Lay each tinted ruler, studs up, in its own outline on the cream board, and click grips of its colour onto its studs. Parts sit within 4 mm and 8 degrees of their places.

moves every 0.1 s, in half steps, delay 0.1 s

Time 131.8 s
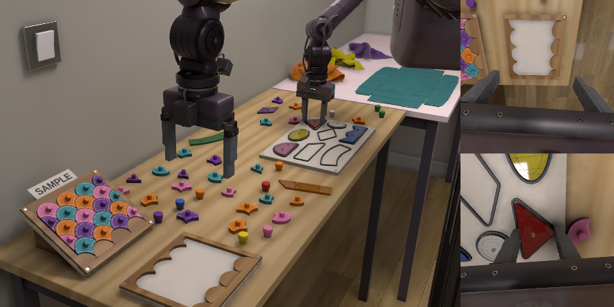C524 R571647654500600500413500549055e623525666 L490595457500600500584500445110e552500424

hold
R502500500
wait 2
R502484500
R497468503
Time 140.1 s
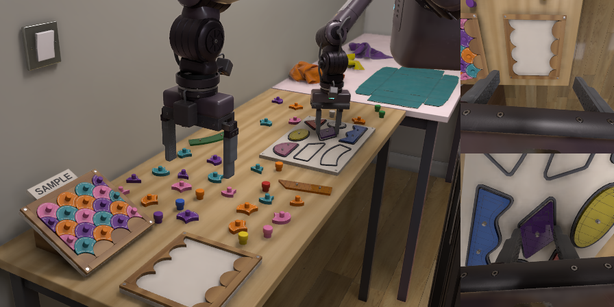C524 R578647630500600500400500503047e622527666 L490595457500600500584500445110e552500424

hold
hold
hold
R502484500
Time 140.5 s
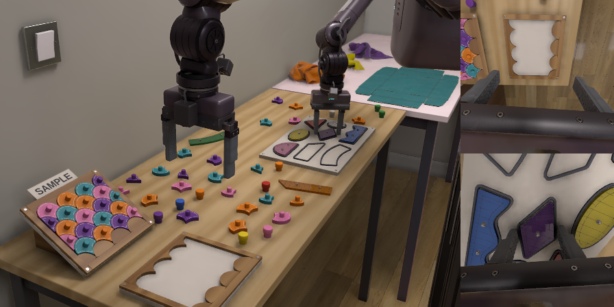C524 R579647630500600500400500503058e622527666 L490595457500600500584500445110e552501424

R499468496500498500492
R494464473500488500500
R488470447500476500500
R480482431500470500500
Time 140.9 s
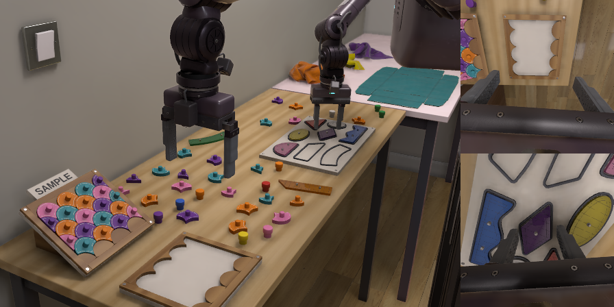C524 R577640624500600500400500494050e621526666 L491595457500600500584500445110e552501424

R476494423500466500500e408514493
R476498422500464500500
R476498422500466500500
R479500419500466500500
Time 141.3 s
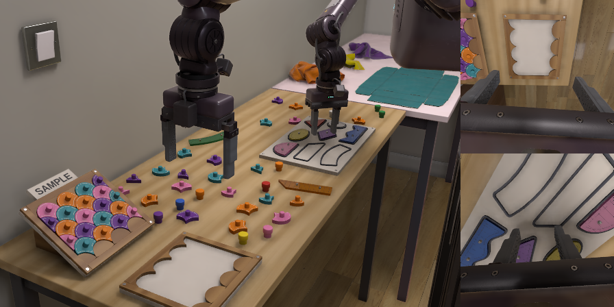C524 R571639607500600500405500468050e600530664 L490595457500600500584500445110e553501424

R479500421500466500500
R477498421500466500500
R476498422500464500500
R476500422500464500500
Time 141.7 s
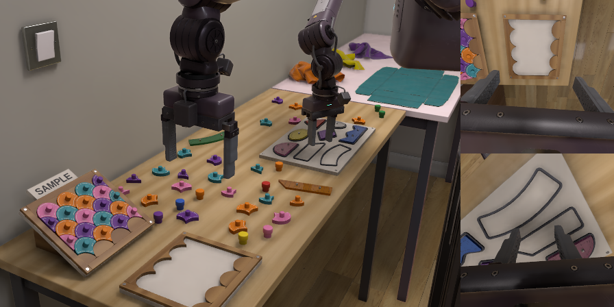C524 R565639589500600500417500444050e579535653 L490595456500600500584500445110e553501423

R477500421500466500500
R478498423500466500500
R478498423498466500500
R478500423498466500500
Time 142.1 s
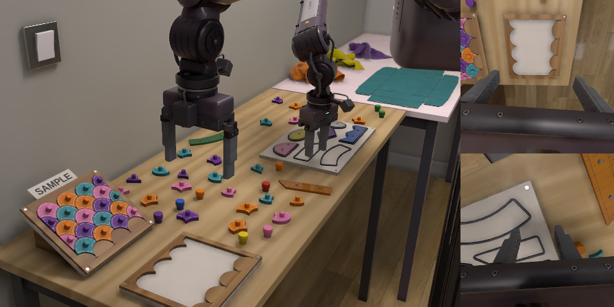C524 R559639569500600500438500422050e563539638 L490595456500600500584500445110e553501423

R476500423500466500500
R478500423500466500500
R479500427500468500500
R482502439500472500500
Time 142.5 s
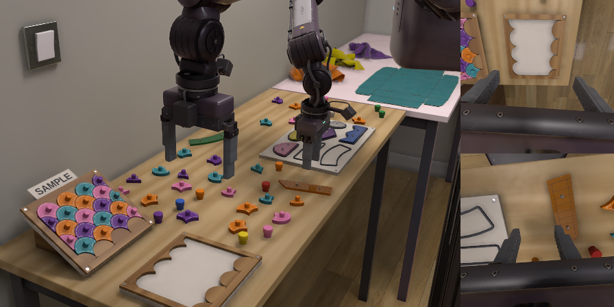C524 R554640554500600501457501410050e553541621 L490595456500600500584500445110e553501423

R487504452499476502500
R493506469499484502500
R496508482500492500500
R498506492
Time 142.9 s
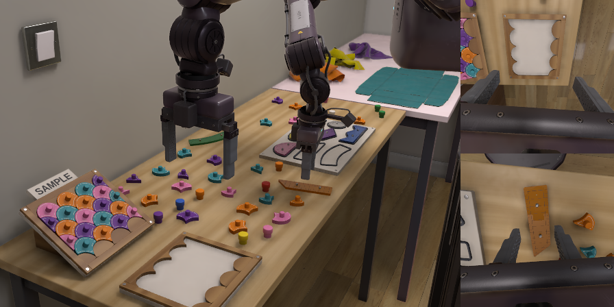C524 R552641546500600501469501405050e550542613 L490595456500600500584500445110e553501423

R502502500498498500500
hold
hold
hold
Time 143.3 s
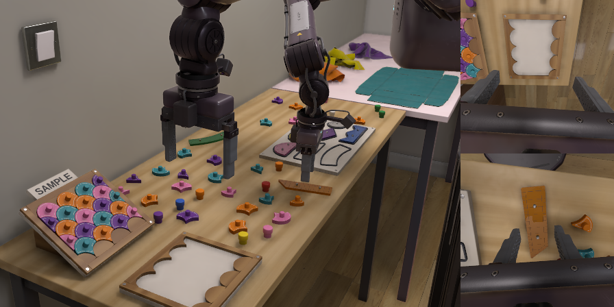C524 R552642546500600500470500405050e550542613 L490595456500600500584500445110e553501423

hold
R500512502
R500526502
R502532501e499506486
R502530501e494496483
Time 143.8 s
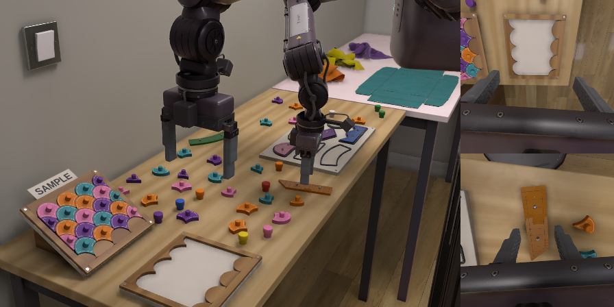C524 R552646546500600500470500405050e551543612 L490595456500600500584500445110e553501423

R502522501e494496485
R502512501e498498490
R502504501
R502500501500500500500
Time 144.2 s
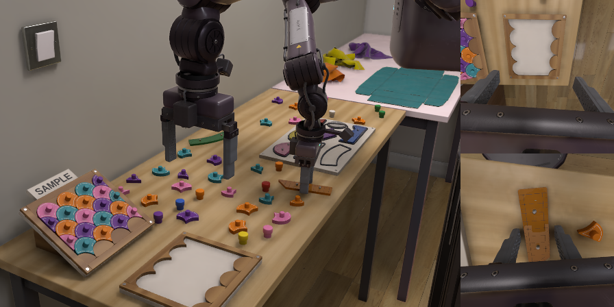C524 R551650546500600500470500405050e550542610 L490595456500600500584500445110e553500423

hold
R502498501500500500460
R502498501500500500460
R502500501500500500460
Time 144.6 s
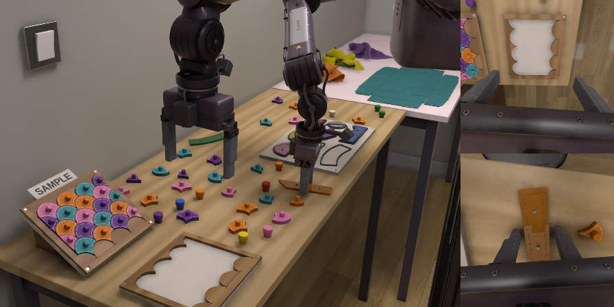C524 R552650546500600500470500405047e550542610 L490595456500600500584500445110e553500423

R502500501500500500460
R502500501500500500464
hold
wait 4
R502482501
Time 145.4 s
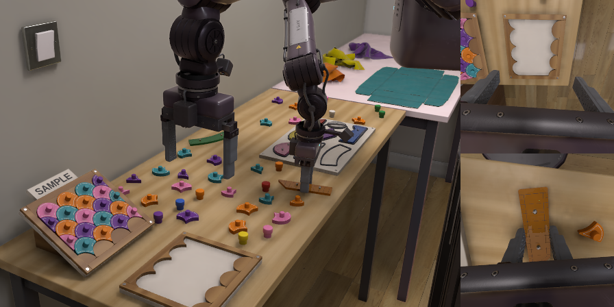C524 R552650546500600500470500405035e550542610 L490595456500600500584500445110e553500423

R503462503500502500500
R503452512500510500500
R507454523500520500500
R507470529500530500500
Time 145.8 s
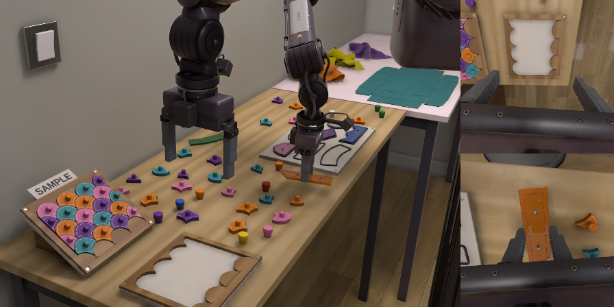C524 R552641548500600500462500407035e550538614 L490595456500600500584500445110e553500423

R508488535500534500500
R509496539500536500500
R509498539500536500500
R509498537500536500500
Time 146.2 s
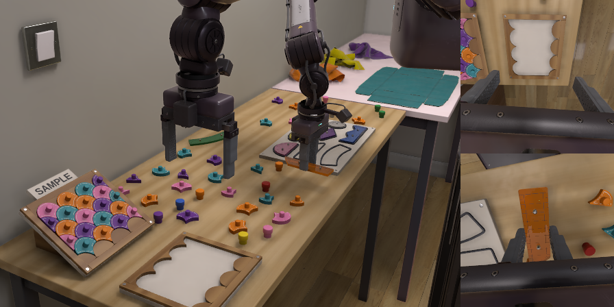C524 R553639556500600500438500421035e553538623 L490595456500600500584500445110e553500423

R509500537500536502500
R509500539500536502500
R509500539500536500500
R507498537500538500500
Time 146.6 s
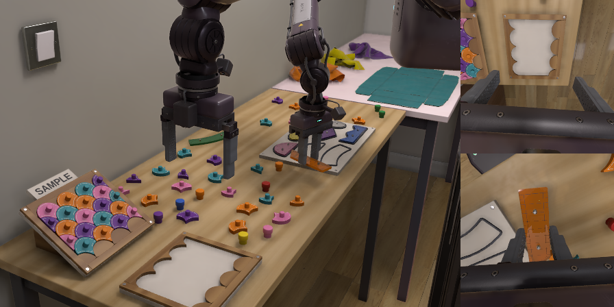C524 R555639565500600500419500441035e558538631 L490595456500600500584500445110e553500423

R509498537500536500500
R509500539500536500500
R509500537500536500500
R509498537500536500500
